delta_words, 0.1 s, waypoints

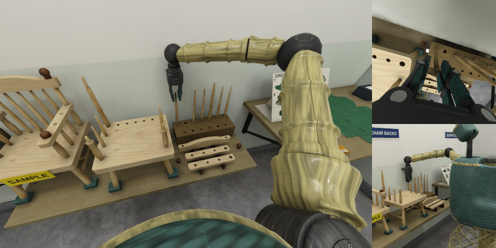R -59 445 713, 0 100 0, 97 0 24, 27. Base. Head -24 43. Camera 778, 0 68 73, 100 0 0

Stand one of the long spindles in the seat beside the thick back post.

R up 1 tipaway 0 close 27 B500500499 E500500
